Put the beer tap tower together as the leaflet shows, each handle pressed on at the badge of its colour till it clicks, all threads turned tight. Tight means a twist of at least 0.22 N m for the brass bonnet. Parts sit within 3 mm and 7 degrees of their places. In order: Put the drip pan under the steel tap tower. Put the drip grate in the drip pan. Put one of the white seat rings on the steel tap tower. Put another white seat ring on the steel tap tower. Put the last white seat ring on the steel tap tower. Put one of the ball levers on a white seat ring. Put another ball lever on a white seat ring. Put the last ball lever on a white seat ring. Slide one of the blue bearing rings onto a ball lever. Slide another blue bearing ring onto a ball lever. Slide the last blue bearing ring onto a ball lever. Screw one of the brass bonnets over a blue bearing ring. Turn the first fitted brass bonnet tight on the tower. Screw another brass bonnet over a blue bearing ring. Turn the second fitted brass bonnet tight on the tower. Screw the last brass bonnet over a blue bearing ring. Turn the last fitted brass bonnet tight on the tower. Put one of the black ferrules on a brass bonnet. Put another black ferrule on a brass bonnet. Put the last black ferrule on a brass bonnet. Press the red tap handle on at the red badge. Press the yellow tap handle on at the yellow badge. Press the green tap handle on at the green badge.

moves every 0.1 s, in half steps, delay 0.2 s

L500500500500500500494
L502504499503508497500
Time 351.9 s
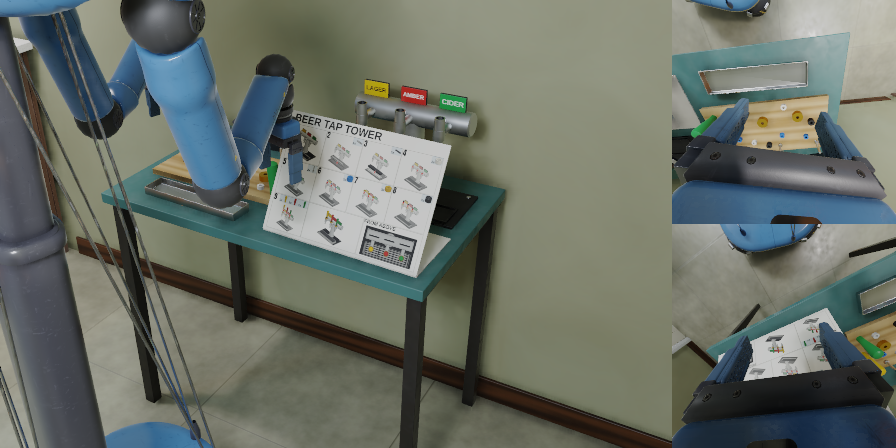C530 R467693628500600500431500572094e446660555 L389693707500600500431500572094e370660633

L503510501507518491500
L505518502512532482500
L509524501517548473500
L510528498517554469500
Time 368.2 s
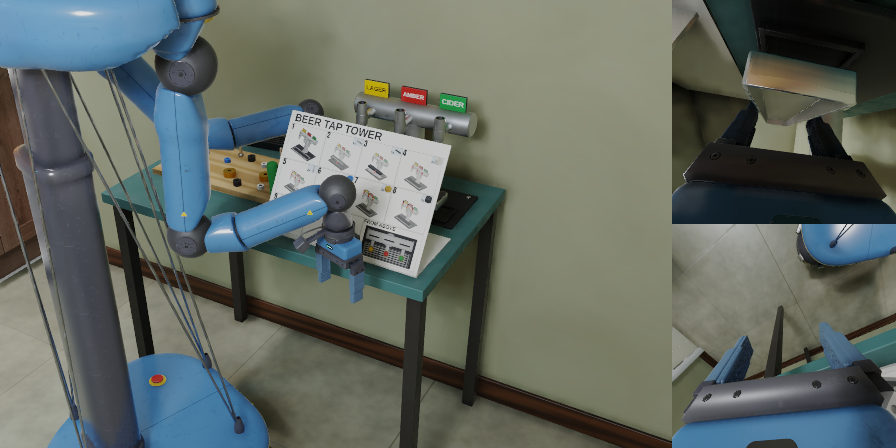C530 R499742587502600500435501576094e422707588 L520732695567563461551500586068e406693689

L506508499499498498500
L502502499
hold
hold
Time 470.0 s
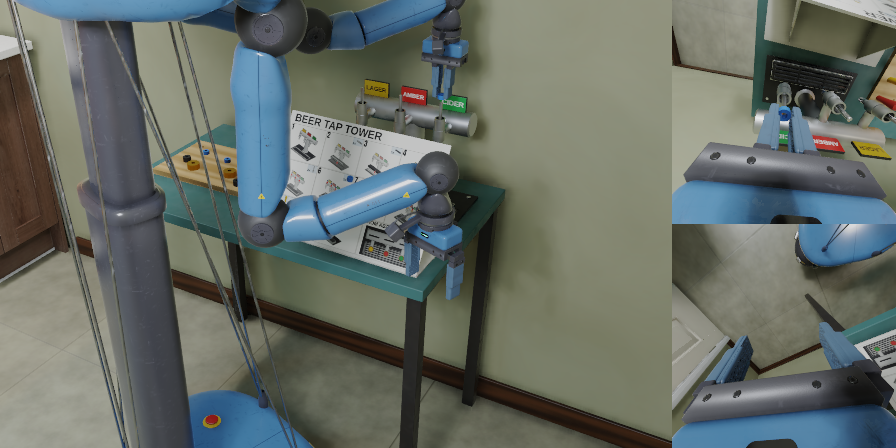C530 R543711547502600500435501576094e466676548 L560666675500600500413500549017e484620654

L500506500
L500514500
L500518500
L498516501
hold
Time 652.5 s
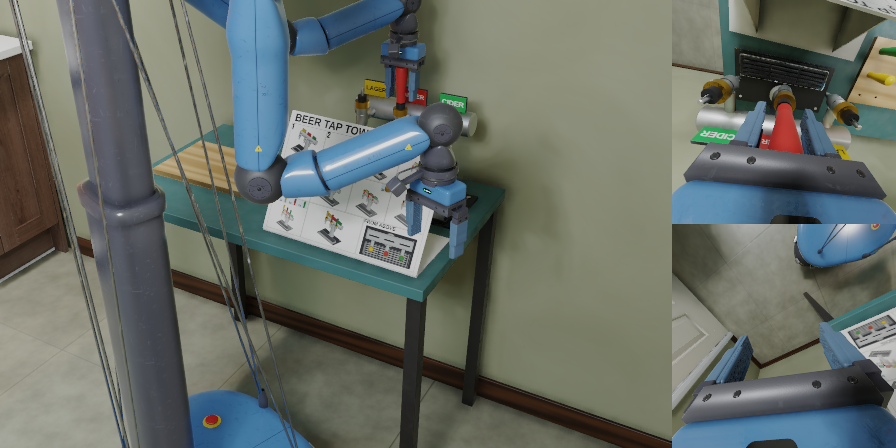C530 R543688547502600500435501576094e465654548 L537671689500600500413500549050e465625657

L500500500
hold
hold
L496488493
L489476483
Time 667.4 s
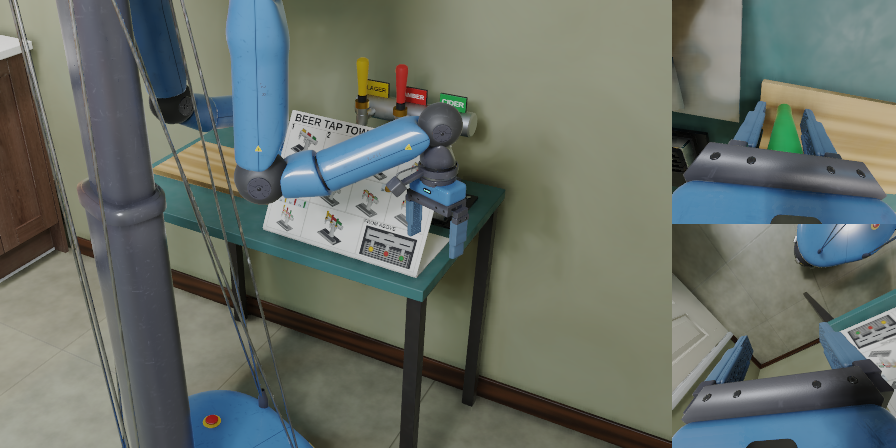C530 R543688547502600500435501576094e465654548 L456739698500600500413500549050e409654639

hold
L500500500
hold
hold
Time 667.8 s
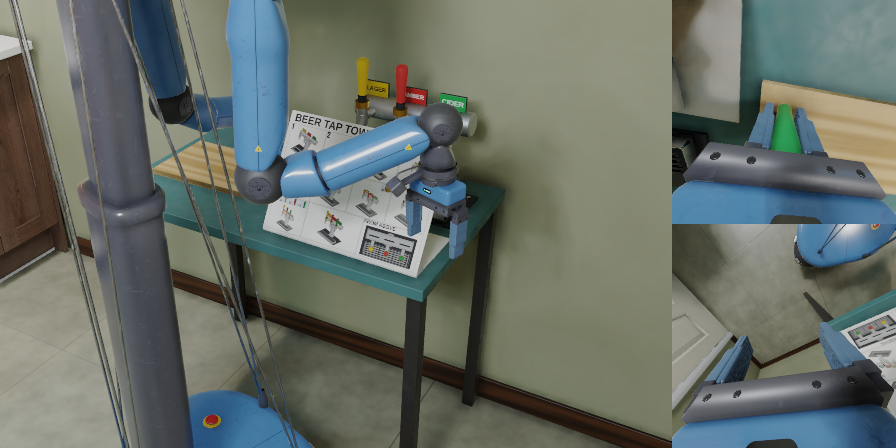C530 R543688547502600500435501576094e466654548 L456739697500600500413500549029e409654638

hold
L500482500
L499464498
L496454496
L494450492500502500500
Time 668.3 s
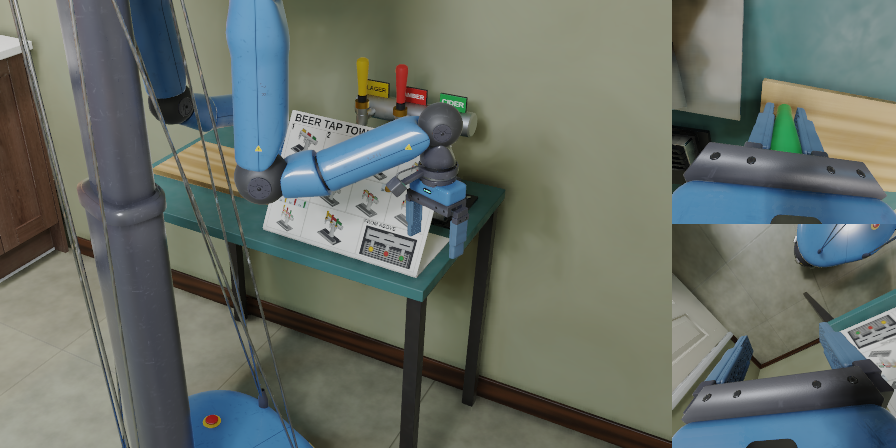C530 R543688547502600500435501576094e466654548 L456736698500600500413500549029e409654638

L488436481
L482422469500502500500
L476406461502504499500
L477396453502504499500
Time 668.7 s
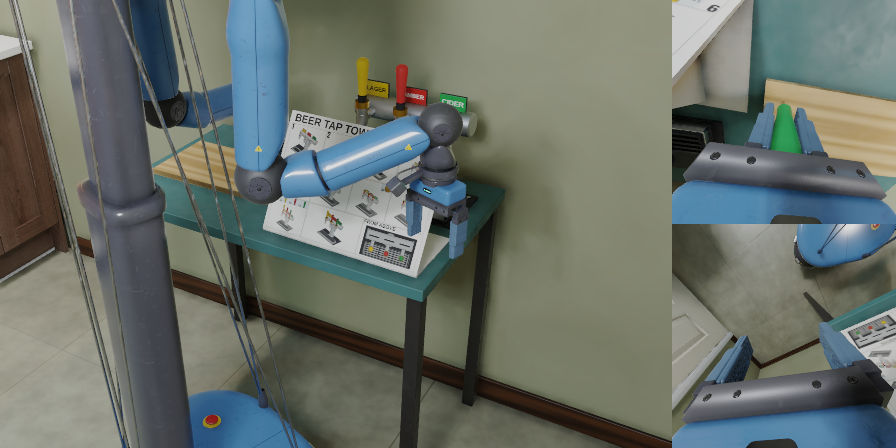C530 R543688547502600500435501576094e466654548 L454724695500600500413500550029e405654633

L494392452504504498500
L518396455505506497500
L548404458506506495500
L573412464510504493500
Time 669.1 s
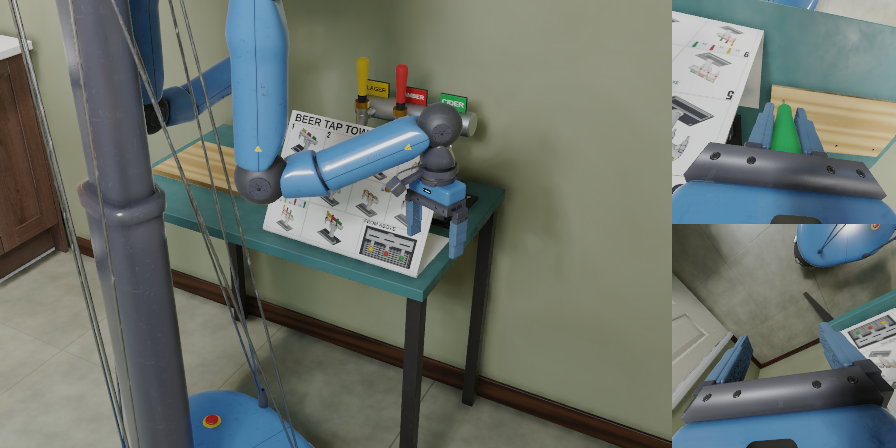C530 R542688547502600500435501576094e466654548 L452701685502600504415500553029e398654625

L595422471512504492500
L606434474512504492500
L612440478511504490500
L613444480510502488500
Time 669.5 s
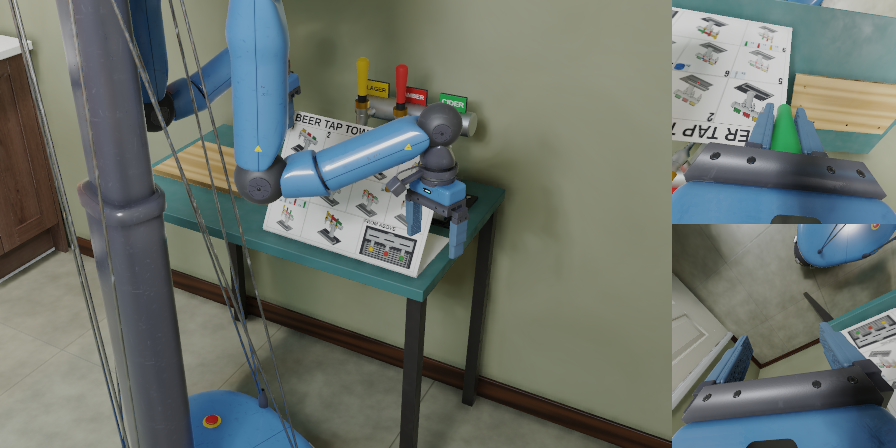C530 R543688547502600500435501576094e465654548 L468683677507599512417499556029e400654629

L615448483509500491500
L617454489507500492500
L620460494504500496500
L620466499501498497500
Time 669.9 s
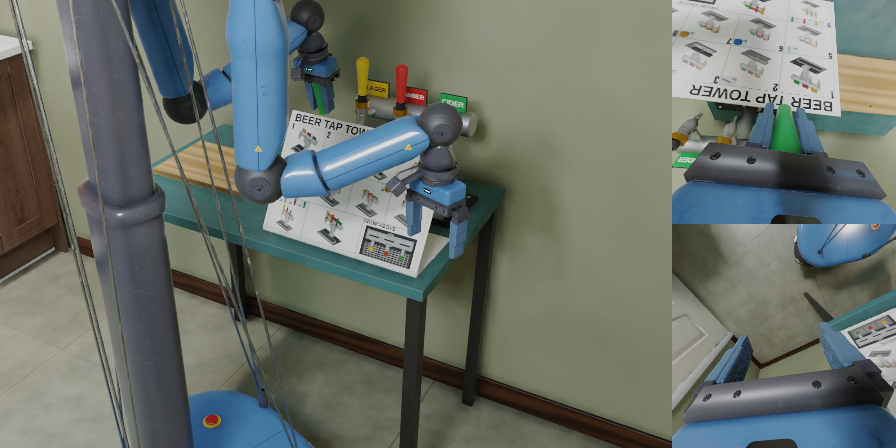C530 R543688547502600500435501576094e465654548 L490672674513597518417500556029e417653636

L620472503496496502500
L619476506494494505500
L620474508488494508500
L617476507486494507500
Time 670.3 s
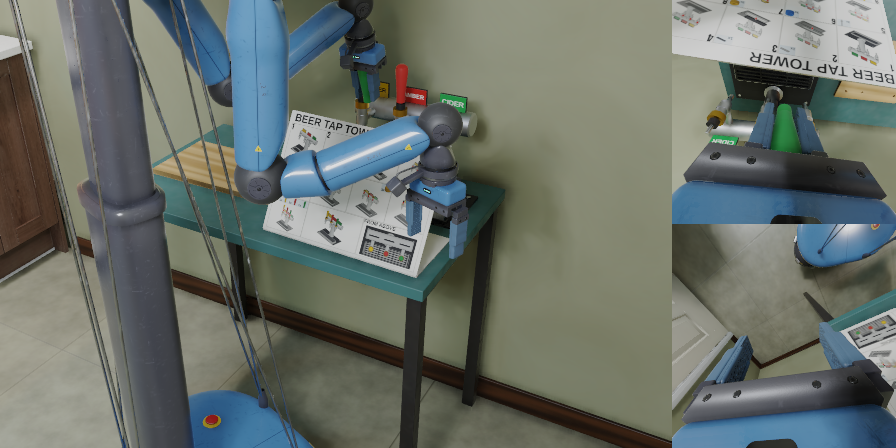C530 R543688547502600500435501576094e465654548 L520664673512597519416500555029e441645642

L610478506486496507500
L601480506486496507500
L584482507486496507500
L568484507487498506500
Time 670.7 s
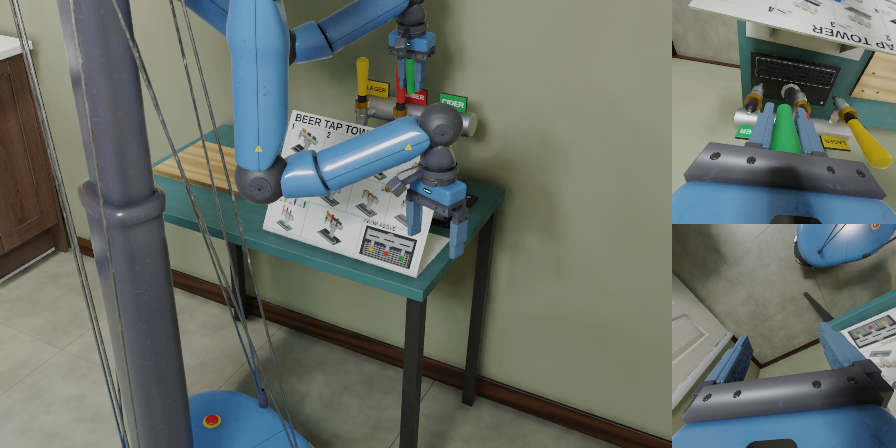C530 R543688547502600500435501576094e465654548 L545659674505599509414499551029e465627648

L547488506490498503500
L530492503494498501500
L514498502
L507498501
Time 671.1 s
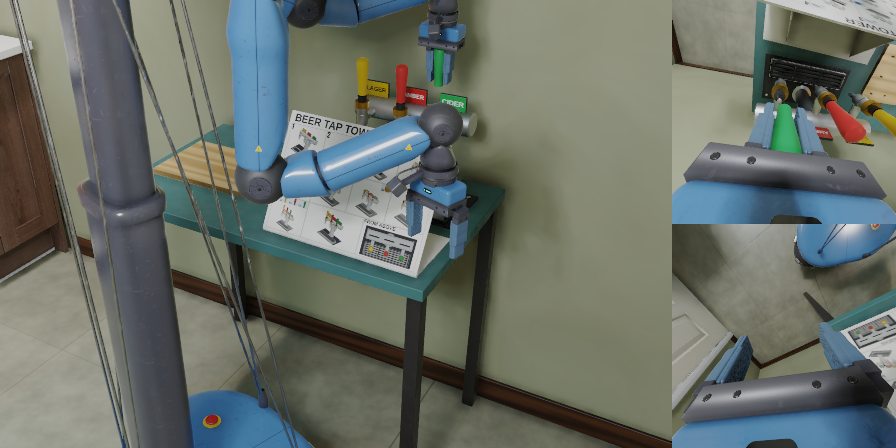C530 R543688547502600500435501576094e465654548 L557656675500600502413499549029e481606653

L503500501498500501500
hold
hold
hold
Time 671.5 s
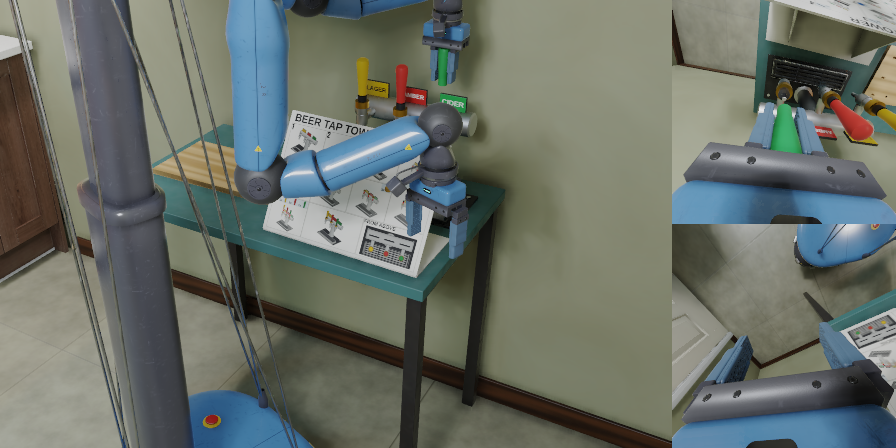C530 R543688547502600500435501576094e465654548 L560656675500600500413500549029e483600653

R500502500 L498502501
R500514500e500514500 L498514501e497518499
R500530500e500532500 L500528500e500534500
R498538501e500540500 L500538500e500542500
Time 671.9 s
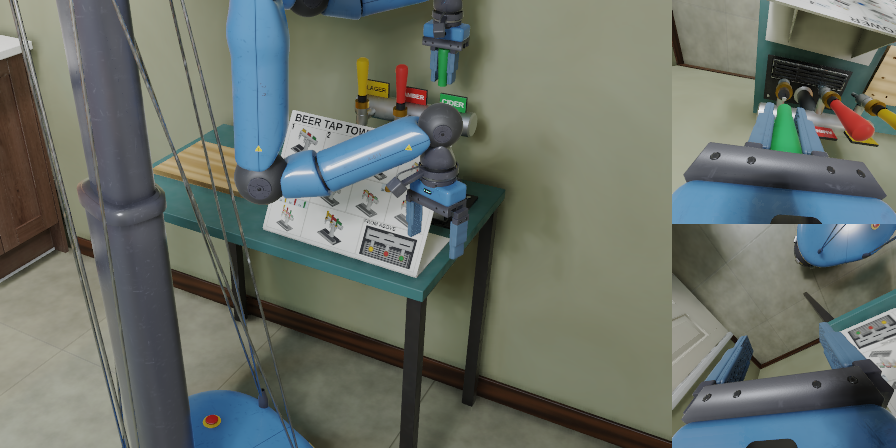C530 R543689547502600500435501576094e465654548 L560657676500600500413500549029e483600654

R500532500e500536500 L502534499e500538500
R500522500e500524500 L500522500e500526500
hold
hold
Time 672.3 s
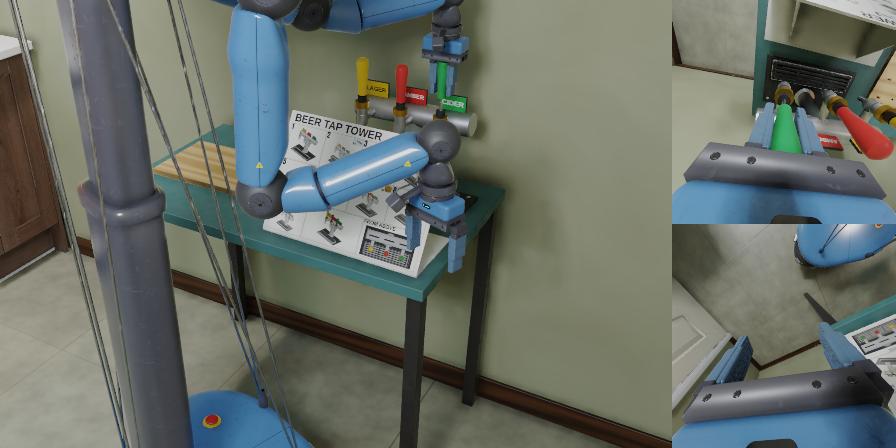C530 R543697547502600500435501576094e465661548 L560665676500600500413500549029e483608654

hold
hold
hold
hold
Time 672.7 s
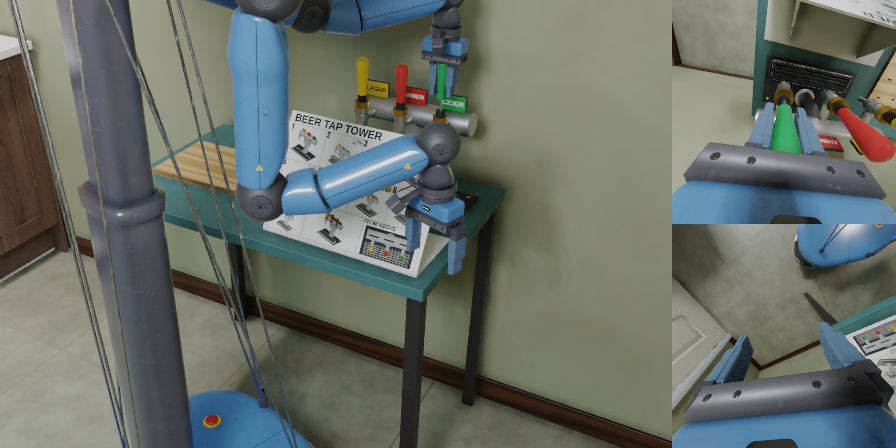C530 R543697547502600500435501576094e466663548 L560665676500600500413500549029e483609654

hold
L500498500
hold
hold
hold
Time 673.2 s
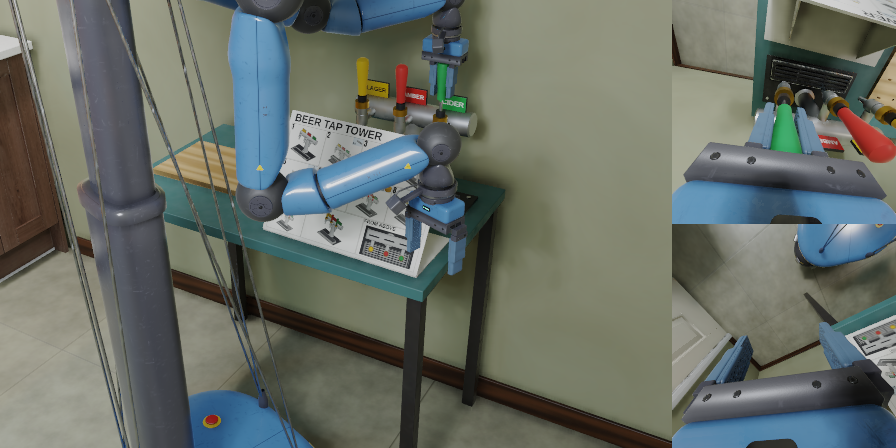C530 R543697547502600500435501576094e466663548 L560665676500600500413500549029e483609654

L500506500
L500514500
L500518500
L499516498
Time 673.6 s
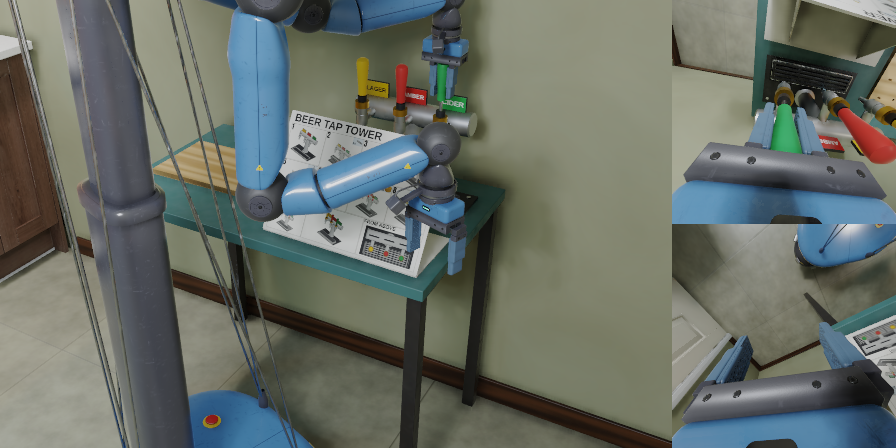C530 R543697547502600500435501576094e466663548 L560666676500600500413500549029e483609654

hold
L498502501
hold
hold
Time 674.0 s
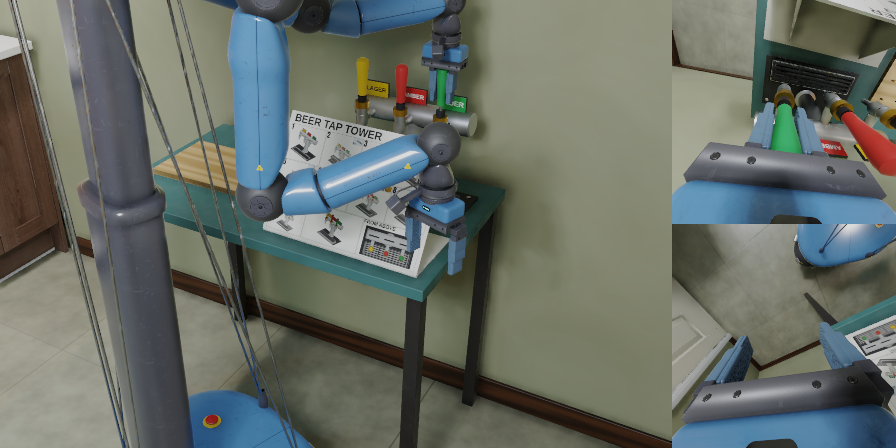C530 R543697547502600500435501576094e466663548 L560668676500600500413500549029e483609654

L499508498
L499516498
L500518500
L500514500
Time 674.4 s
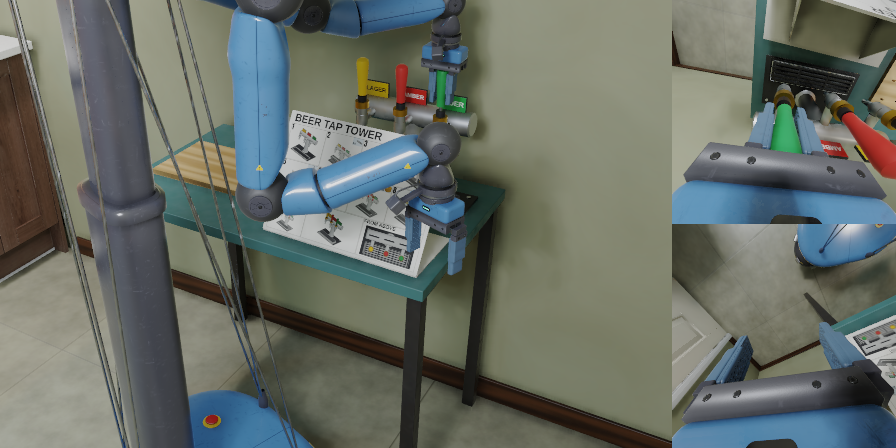C530 R543697547502600500435501576094e466663548 L560669676500600500413500549029e483609654

L500514500
L500520500
L498526501500500500500
L497530499
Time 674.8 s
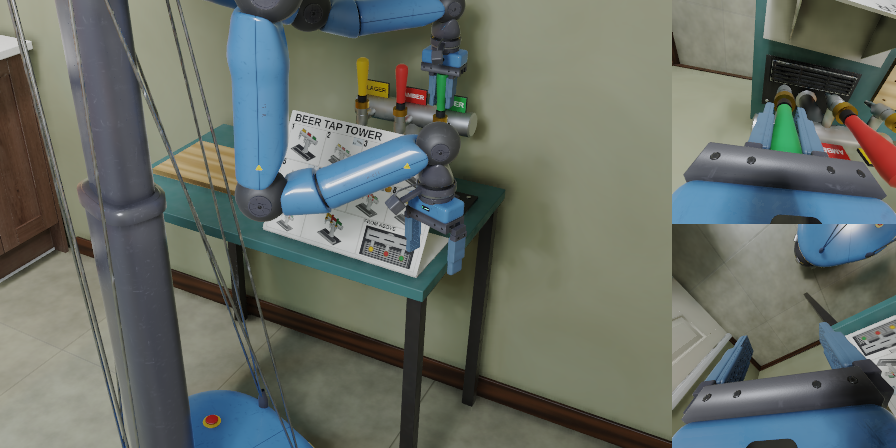C530 R542697547502600500435501576094e466663548 L560671676500600500413500549029e483608654

L497536499
L497540499
L497534499
L496524500
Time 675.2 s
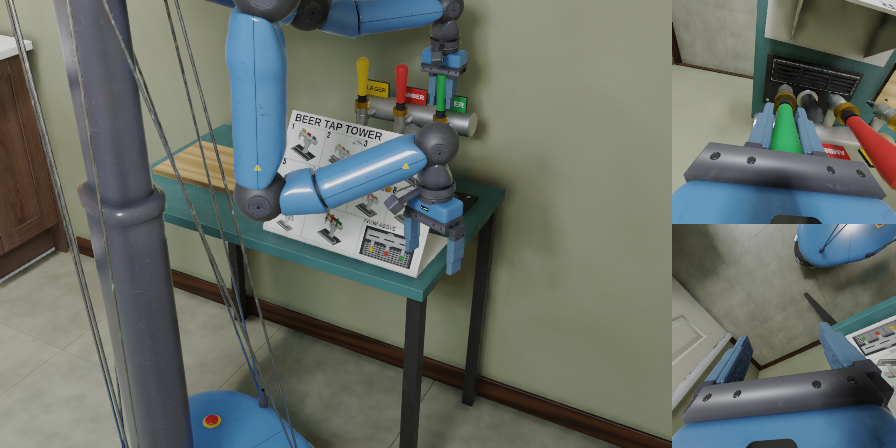C530 R542697547502600500435501576094e465663548 L560672676502600500413501549030e483608654

L497516499
R505500502 L497508499
L497500499
L497492499
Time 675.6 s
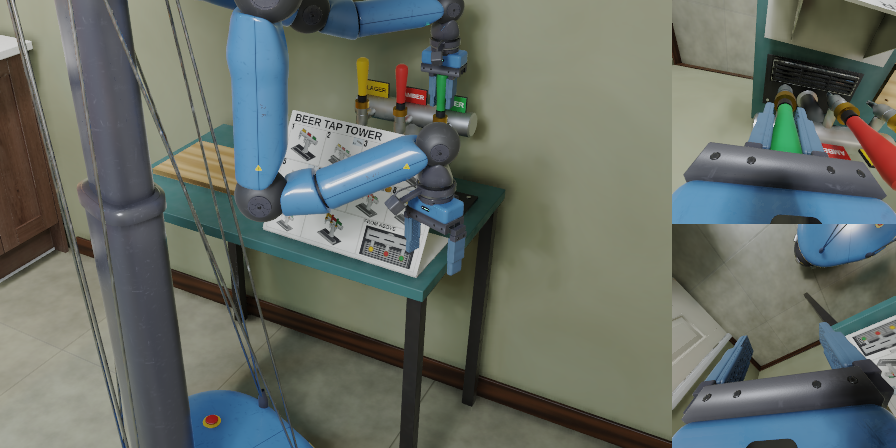C530 R542697547502600500435501576094e465663548 L560672676501600500413501549029e483609654

L497490499
hold
hold
L497494499
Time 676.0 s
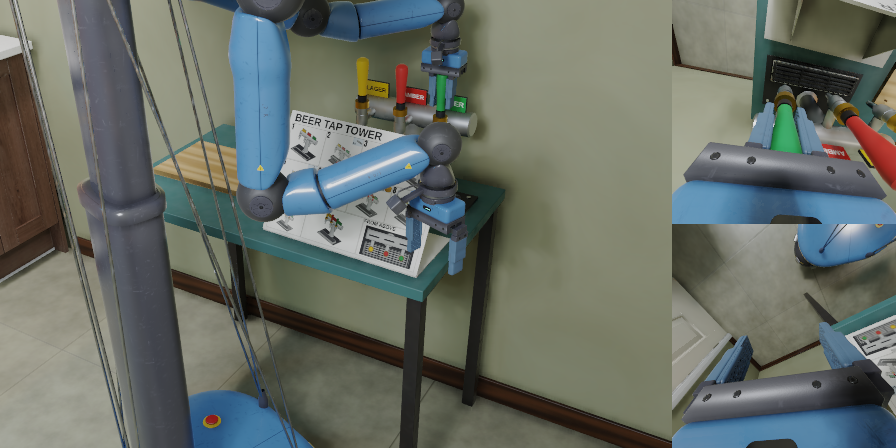C530 R543697547502600500435501576094e466663548 L560672676501600500413501549029e482611653

L497498499501500502521
hold
hold
L497500499
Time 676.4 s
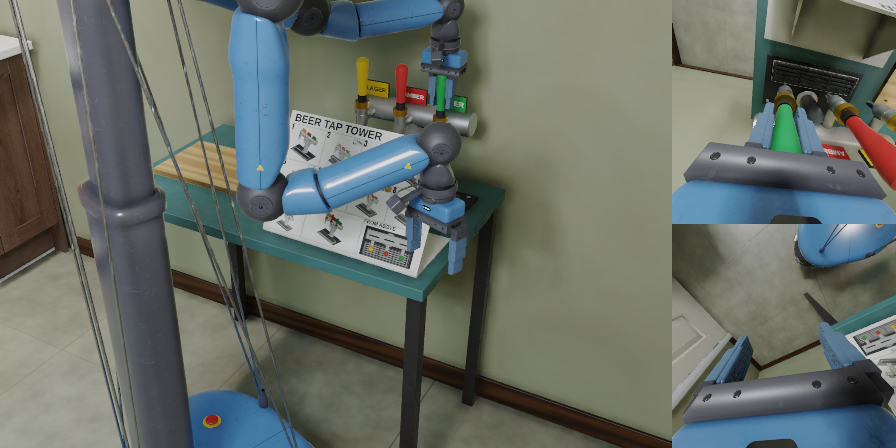C530 R543697547502600500435501576094e466663548 L560672676501600500413501549029e483610654

hold
hold
L500500500
hold
hold
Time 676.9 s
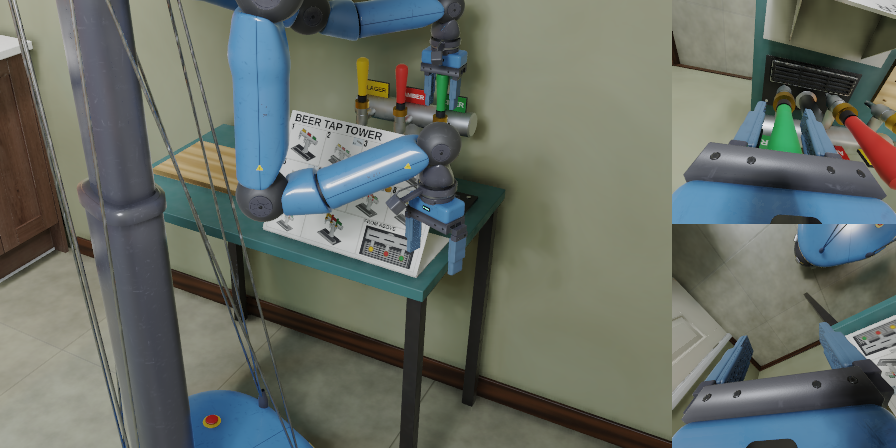C530 R543697547502600500435501576094e466663548 L560672676500600500413500549050e483610654

L495488494
L489476483
L479474466
L466476454502502499500
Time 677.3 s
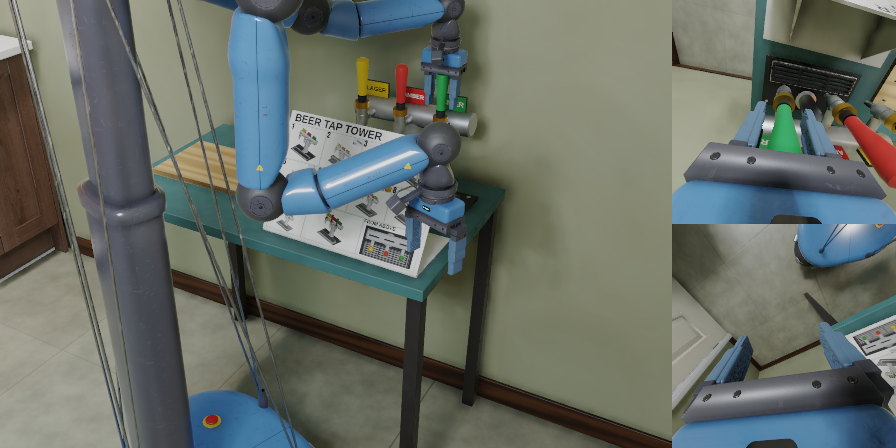C530 R543697547502600500435501576094e466663548 L559671675500600500413500549050e482611653

L454476456505502493500
L447472466507500488500
L450474476507500479500
L454478485508500467500
